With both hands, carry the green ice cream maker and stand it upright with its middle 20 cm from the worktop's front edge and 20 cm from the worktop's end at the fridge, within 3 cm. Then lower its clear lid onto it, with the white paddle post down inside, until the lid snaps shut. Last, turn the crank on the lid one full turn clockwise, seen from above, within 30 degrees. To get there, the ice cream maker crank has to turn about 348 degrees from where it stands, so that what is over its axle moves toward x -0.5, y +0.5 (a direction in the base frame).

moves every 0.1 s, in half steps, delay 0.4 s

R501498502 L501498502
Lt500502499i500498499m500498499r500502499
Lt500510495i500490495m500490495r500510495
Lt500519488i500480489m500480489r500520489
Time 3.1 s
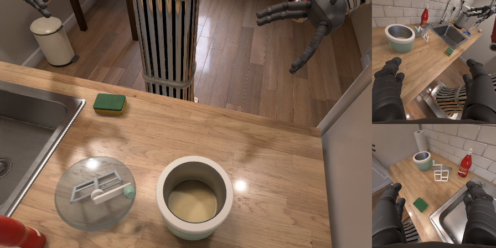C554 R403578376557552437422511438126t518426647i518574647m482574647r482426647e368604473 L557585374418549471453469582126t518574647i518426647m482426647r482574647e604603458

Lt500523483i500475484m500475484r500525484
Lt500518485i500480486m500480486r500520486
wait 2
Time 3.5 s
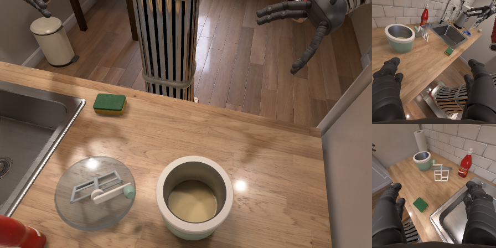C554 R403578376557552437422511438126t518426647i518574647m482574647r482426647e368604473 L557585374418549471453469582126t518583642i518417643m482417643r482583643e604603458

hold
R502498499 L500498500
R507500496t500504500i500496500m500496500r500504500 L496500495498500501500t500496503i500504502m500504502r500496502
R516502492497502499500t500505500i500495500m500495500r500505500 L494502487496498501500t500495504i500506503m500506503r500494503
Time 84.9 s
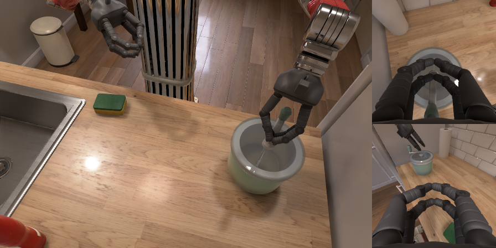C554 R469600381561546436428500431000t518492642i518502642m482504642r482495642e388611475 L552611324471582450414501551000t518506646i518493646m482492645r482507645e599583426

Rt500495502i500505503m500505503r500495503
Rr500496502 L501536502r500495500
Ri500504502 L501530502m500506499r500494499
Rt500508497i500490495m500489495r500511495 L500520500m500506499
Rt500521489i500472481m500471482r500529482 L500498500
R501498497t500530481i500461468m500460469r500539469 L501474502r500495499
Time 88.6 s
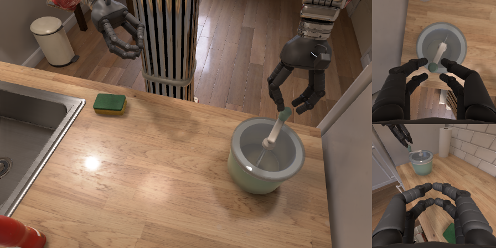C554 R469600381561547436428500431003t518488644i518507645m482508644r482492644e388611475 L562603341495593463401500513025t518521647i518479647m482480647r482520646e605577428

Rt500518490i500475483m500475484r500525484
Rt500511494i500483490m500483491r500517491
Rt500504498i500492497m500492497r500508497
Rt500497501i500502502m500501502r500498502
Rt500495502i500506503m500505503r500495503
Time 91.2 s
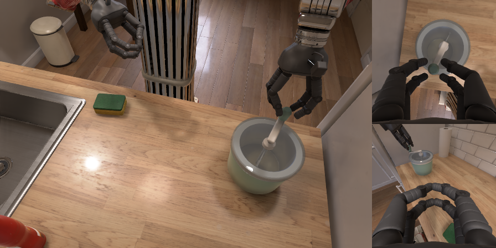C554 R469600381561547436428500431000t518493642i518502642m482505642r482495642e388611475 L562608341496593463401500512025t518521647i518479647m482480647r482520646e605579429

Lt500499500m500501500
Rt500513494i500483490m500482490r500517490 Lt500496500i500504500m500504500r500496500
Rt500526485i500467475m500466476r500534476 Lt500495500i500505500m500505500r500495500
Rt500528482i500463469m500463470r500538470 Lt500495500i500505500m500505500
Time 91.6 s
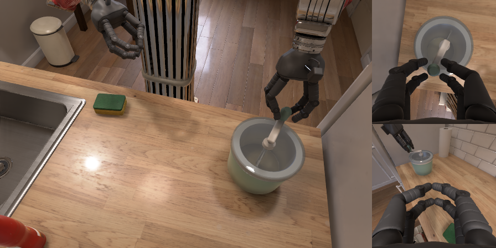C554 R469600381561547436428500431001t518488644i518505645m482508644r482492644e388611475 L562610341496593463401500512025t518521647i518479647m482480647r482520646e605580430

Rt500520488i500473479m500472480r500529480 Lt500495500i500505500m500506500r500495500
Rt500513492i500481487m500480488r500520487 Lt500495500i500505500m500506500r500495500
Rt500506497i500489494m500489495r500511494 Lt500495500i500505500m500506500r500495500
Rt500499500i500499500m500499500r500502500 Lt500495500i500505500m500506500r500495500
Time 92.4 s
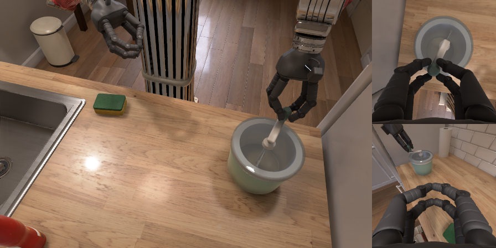C554 R469600381561547436428500431000t518491643i518503643m482505642r482494643e388611475 L562610341496593463401500512007t518510647i518488647m482490647r482511647e605580430

Rt500526485i500466475m500466476r500534476 Lt500492497i500511496m500509495r500493496
Rt500529482i500462469m500462470r500538470 Lt500491496i500512495m500510494r500492495
Rt500523486i500469476m500468476r500532476 Lm500509495
Rt500516491i500477484m500477485r500524484
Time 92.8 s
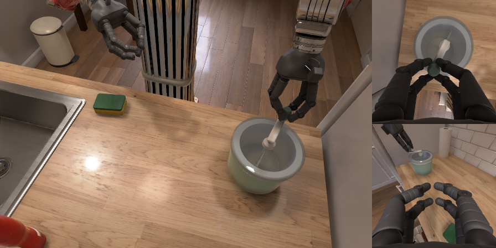C554 R469600381561547436428500431000t518489643i518505644m482507643r482493643e388611475 L562610341496593463401500512005t519510647i518489647m482494648r482507647e605580430

Rt500509495i500485491m500485491r500515491 Li500510496m500510496r500492497
Rt500502498i500494497m500494497r500506497 Lt500493497i500511495m500511495r500490496
Rt500495502i500504503m500504502r500496502 Lt499492496i500512494m500512494r500489495
Rt500495502i500505503m500505503r500495502 Li500512494m500513494r500488495
Rt500496502i500505503r500496502
Rt500508496i500489494m500488494r500512494
Rt500522488i500471480m500470481r500530481 L501494502
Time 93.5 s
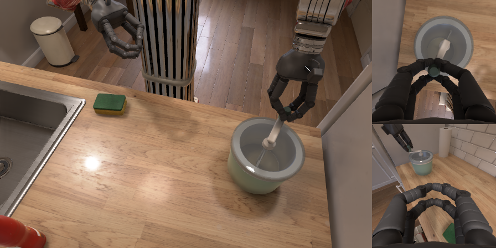C554 R469600381561547436428500431000t518490642i518503643m482506642r482494643e388611475 L562610340496593463401500512000t519506646i518493646m482495646r482506646e605580430

Rt500530481i500461468m500461469r500539470 L501490502
Rt500523487i500469477m500468477r500532477 Lt499492497i500511495m500512494r500490495
Rt500515492i500477485m500476485r500524485
Rt500508496i500485492m500485492r500515492 Li500512495m500513494r500489495
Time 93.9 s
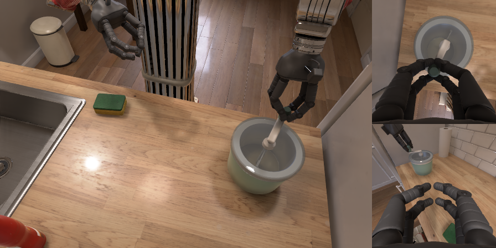C554 R469600381561547436428500431000t518491643i518503643m482506643r482494642e388611475 L562610340496593463401500512000t519506646i518493646m482495646r482506646e605580430

Rt500502499i500494498m500494498r500506498 Lt500492496
Rt500495502i500504502m500504502r500496502
Rt500495501i500505502m500504502r500495502 Li500513494r500488494
Rt500496501i500505502
Rt500504498i500494497m500493497r500507497
Rt500519491i500475485m500475485r500525485 Lt499491496
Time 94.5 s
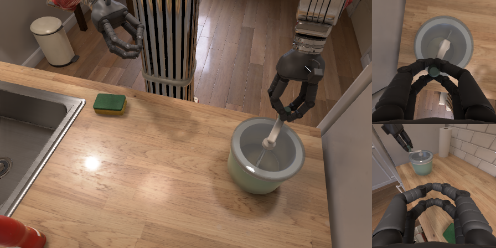C554 R469600381561547436428500431000t518491643i518503643m482506643r482495643e388611475 L562610340496593463401500512000t519506646i518493646m482495646r482506646e605579430

Rt500529483i500462470m500462471r500539471 Lt499493497i500511495m500512494r500490495
Rt500524485i500468474m500466474r500534474 Lt499498498i500504497m500504497r500496497
Rt500517490i500475483m500474483r500526483 Lt499504500i500496500m500495500r500504500
Rt500510494i500483490m500482490r500517490 Lt499506500i500494500m500492500r500506501
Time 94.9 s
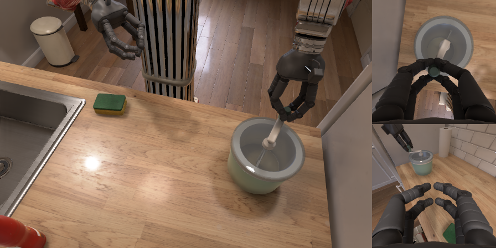C554 R469600381561547436428500431000t518490643i518504644m482507643r482493643e388611475 L562610340496593463401500512000t519506646i518493646m482495646r482506646e605579430

Rt500503498i500493496m500491496r500508496 Lt499507500i500494500m500492500r500506501
Rt500496501i500502501m500501501r500498501 Lt500504500i500495500m500494500r500505501
Rt500495502i500506503m500504502r500495502 Li500498500m500498500r500502500
hold
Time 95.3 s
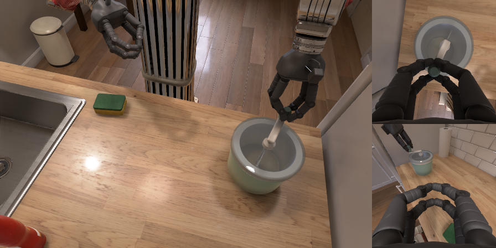C554 R469600381561547436428500431000t518493642i518502643m482505642r482496642e388611475 L563610340496593463401500512001t519508646i518491646m482492646r482508645e605579430

Rt500504499i500495498m500495497r500505498
Rt500519491i500475485m500476485r500524486 Li500501500m500501500
Rt500529482i500461469m500463471r500538471 L503500501
Rt500524485i500467474m500467475r500533475 L508500497
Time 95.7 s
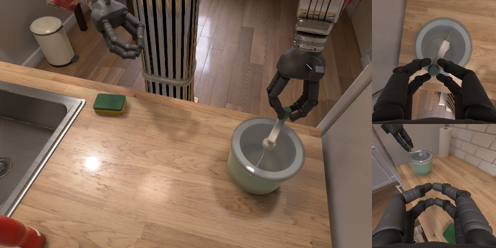C554 R469600381561547436428500431001t518488644i518506644m482508644r482492644e388611475 L562609340496593462401500512012t518514646i518486646m482486646r482513646e605579430

Rt500517490i500475483m500475484r500525484 L512498492
Rt500510494i500484490m500484491r500516491 L516496486
Rt500504498i500493496m500493497r500507497 L520498483
Rt500497501i500502501m500503501r500497501 L520498478
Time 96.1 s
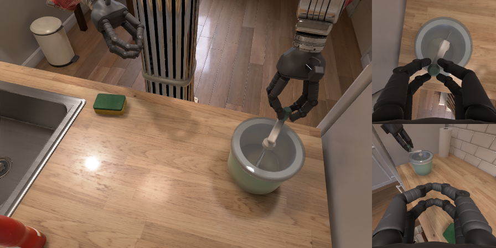C554 R469600381561547436428500431000t518493642i518502643m482505642r482495642e388611475 L563610340496593463401500512011t518514646i518487646m482487646r482513646e605579430

Rt500495502i500505503m500505503r500495503 L518498477
Rm500504502r500496502 L515496476e489504487
Rt500504499i500495498m500494498r500506498 L511496475r500500501
Rt500519491i500475484m500475485r500526485 L510498473
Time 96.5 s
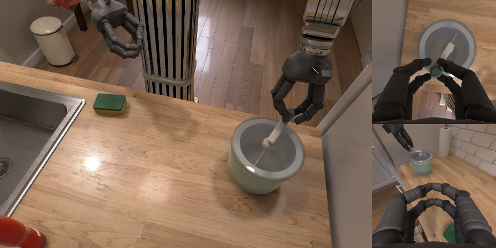C554 R469600381561547436428500431000t518492643i518503643m482506642r482494642e388611475 L566610338496593463401500512011t518514646i518487646m482487646r482513646e605578429

Rt500529482i500462469m500461471r500539471 L509498472500500500500
Rt500524484i500467473m500466474r500534474 L508498472
Rt500517489i500475482m500474483r500526482 L504496473
Rt500510494i500483490m500483490r500517490 L499498473
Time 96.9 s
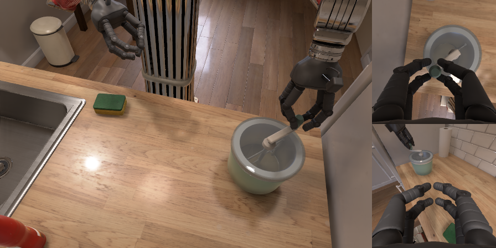C554 R469600381561547436428500431000t518490644i518504644m482507643r482493643e388611475 L569610333495593463401500512011t518514646i518487646m482487646r482513647e603578426

Rt500503498i500493496m500492496r500508496 L497498473
Rt500497501i500503501m500502501r500498501 L497496472
Rt500495502i500506503m500505502r500496502 L493498473
L491498473
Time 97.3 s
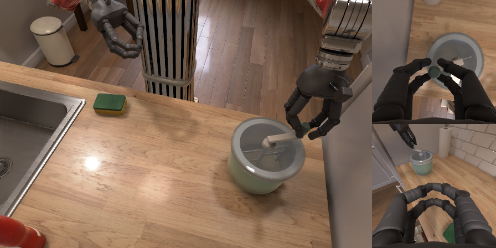C554 R469600381561547436428500431000t518493642i518502643m482505642r482495643e388611475 L570610327495593463401500512011t518514646i518487646m482487646r482513647e600578422

Rt500504499i500494498m500495498r500505497 L487498475m500503499r500499499
Rt500519491i500475484m500476485r500524485 L485498475m500504499
Rt500529482i500461469m500462471r500537471 L484496478m500506499
Rt500525485i500467474m500467475r500533475 L480496479
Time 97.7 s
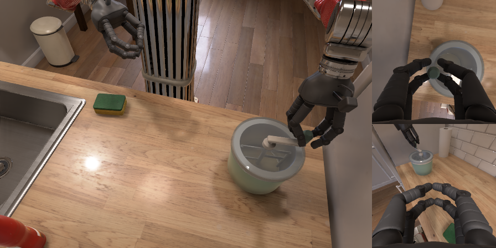C554 R469600381561547436428500431002t518488644i518506644m482508644r482492644e388611475 L569610321495593463401500512011t518514646i518487646m482484647r482513647e596577417

Rt500517490i500475483m500475484r500525484 L477498482m500508498
Rt500510494i500484490m500484491r500516491 L477498482m500509497
Rt500503498i500493496m500493497r500507497 L474498485m500510496
Rt500497501i500502502m500503502r500497502 L474496485m500509497
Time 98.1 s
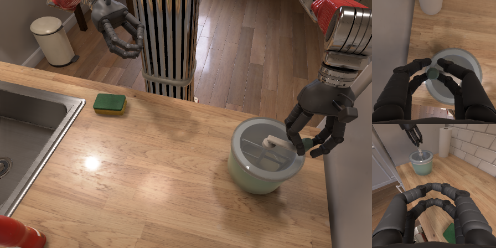C554 R469600381561547436428500431000t518493643i518502643m482505642r482495642e388611475 L567610316495593463401500512011t518514646i518487646m482482648r482513646e592577413

Rt500495502i500505503m500505503r500495503 L473496488
Rt500496501m500504502r500496502 L473496490e475506487
Rt500504498i500495497m500494497r500506497 L473498494
Rt500519491i500475484m500474485r500525485 L472498497m500503499
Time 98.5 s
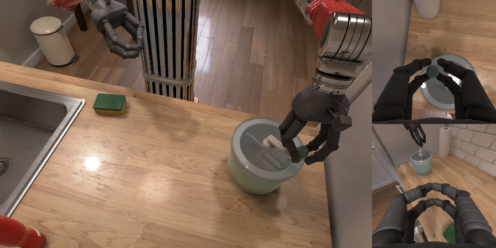C554 R469600381561547436428500431000t518491643i518503643m482506642r482494642e388611475 L563610312495593463401500512011t518514646i518487646m482487646r482513646e587576409

Rt500529482i500462469m500461470r500539470 L472496499m500502499
Rt500524485i500467474m500466475r500534475 L470496499
Rt500517490i500475482m500475483r500526483 L469496502i500500501m500501500
Rt500510494i500483490m500483490r500517490 L470498506
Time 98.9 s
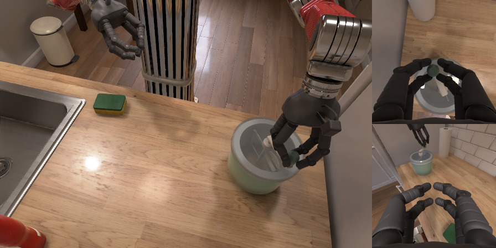C554 R469600381561547436428500431000t518490643i518504644m482507643r482493643e388611475 L557610310495593463401500512011t518514646i518487646m482490646r482513646e583577407

Rt500503498i500492496m500492496r500508496 L473498507m500501499
Rt500496501i500502501m500502501r500498501 L474498511m500502499
Rt500495502i500505503m500505502r500496502 L478498511m500502499
Rr500496502 L484498509i500501499
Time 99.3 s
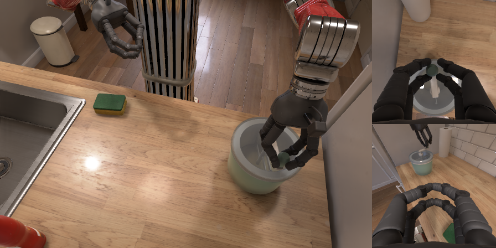C554 R469600381561547436428500431000t518493642i518503643m482505642r482495642e388611475 L551610310495593463401500512011t518514646i518486647m482488646r482513646e580578406

Rt500504499i500495498m500495498r500505498 L492498509
Rt500519491i500475484m500476485r500524485
Rt500529482i500462469m500462471r500538471 Lm500504499
Rt500525484i500467473m500467474r500533474
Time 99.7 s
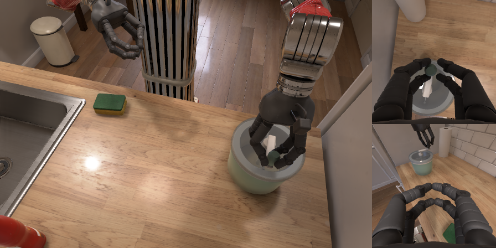C554 R469600380561547436428500431001t518488644i518505645m482508644r482492644e388611475 L546610311495593463401500512011t518514646i518487647m482486647r482513646e579578405

Rt500517490i500475483m500475484r500525484 Lm500504499
Rt500510494i500484490m500484491r500516491 Li500501499
Rt500503498i500493496m500493497r500507497
Rt500497501i500503501m500502501r500497501 L499498504
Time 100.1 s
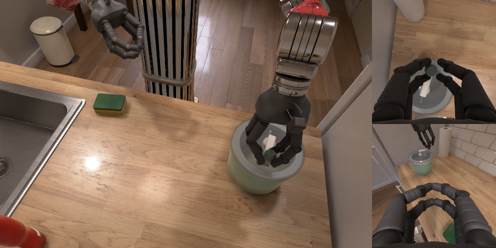C554 R469600381561547436428500431000t518493642i518502643m482505642r482495642e388611475 L545610311495593463401500512011t518514646i518487647m482487647r482513646e579579405

Rt500495502i500505503m500505503r500495503 L496496508
Rm500504502r500496502 L489496512
Rt500504499i500494498m500495498r500505498 L484496516
Rt500519491i500475484m500476485r500524485 L482496521
Rt500529482i500462469m500462471r500538471 L481496525m500502499
Rt500525484i500467473m500467475r500533475 L482496527i500499500
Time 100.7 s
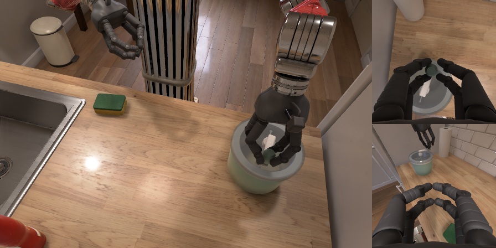C554 R469600380561547436428500431003t518488644i518506645m482509644r482491644e388611475 L545610312495593463401500512011t518514646i518487646m482488646r482513646e579579406

Rt500517489i500475482m500475484r500525484 L485496526i500499500m500499500e499514511
Rt500510494i500484490m500484491r500516491 L485498526
Rt500503498i500493496m500493497r500507497 L488498527m500498501
Rt500497502i500503502m500503502r500497502 L491498528
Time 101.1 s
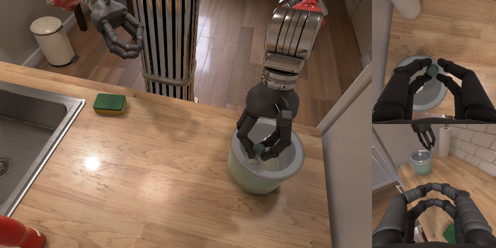C554 R469600381561547436428500431000t518493643i518502643m482505641r482495642e388611475 L540610316495593463401500512010t518514646i518488646m482489646r482513646e579580407

Rt500495502i500505503m500505503r500495503 L494496532
Ri500505502m500504502r500496502 L494496532
Rt500504498i500494497m500494497r500507497 L496498531t500499500i500501500
Rt500519491i500475484m500475485r500526485 L499496530
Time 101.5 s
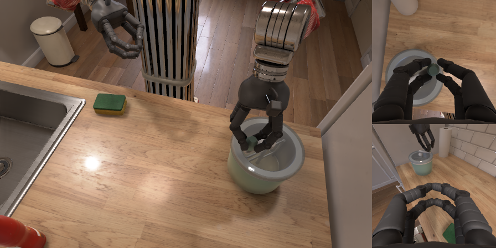C554 R469600381561547436428500431000t518491643i518503643m482506642r482494643e388611475 L538610321495593463401500512011t518514646i518486646m482488646r482513646e580583409

Rt500529482i500462470m500461471r500539471 L502496531
Rt500525485i500467474m500466475r500534475 L506496532i500501500
Rt500517489i500475482m500474483r500526482 L508498531t500499500
Rt500510494i500484490m500483490r500517490 L509498528
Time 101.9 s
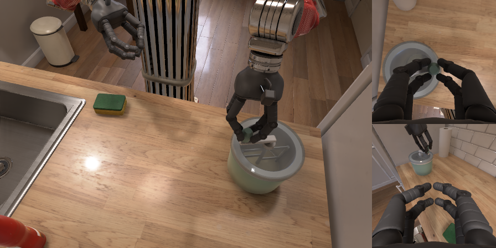C554 R469600381561547436428500431000t518491643i518503643m482506642r482495643e388611475 L537610327495593463401500512011t518514646i518486647m482488647r482513646e583584412

Rt500503498i500493496m500492496r500508496 L511496528i500502500e515508518
Rt500497501i500503501m500502501r500498501 L515496527t500497499
Rt500495502i500505503m500505503r500496502 L516498524t500496499
Rm500504502 L518498523
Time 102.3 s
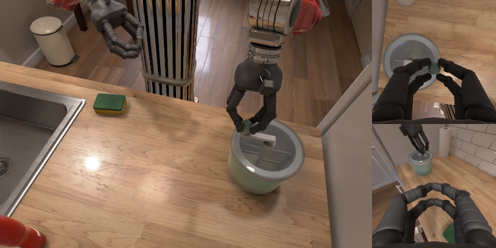C554 R469600381561547436428500431000t518492642i518502643m482505642r482495643e388611475 L538610332495593463401500512013t518515647i518486647m482488647r482513646e587585415

Rt500504499i500495498m500495498r500505498 L522498522i500501499
Rt500519491i500475484m500476485r500524485 L523496520t500496499
Rt500530482i500462470m500462471r500537471 L525496519i500499500
Rt500525484i500467474m500467474r500533474 L527496516
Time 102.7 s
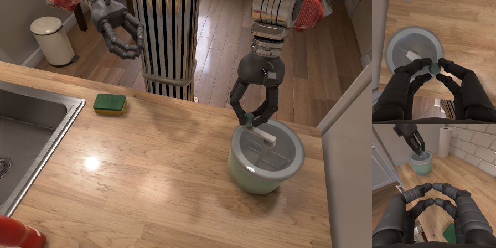C554 R469600381561547436428500431003t518488644i518506645m482509644r482492644e388611475 L541610337495593463401500512011t519514647i518487647m482488647r482513646e590586419

Rt500517489i500475482m500475483r500525483 L526498515
Rt500510494i500483490m500484491r500516491 L527498512
Rt500503498i500492496m500493497r500507497 L528498509
Rt500497501i500502502m500503502r500497502 L530498507t500498498
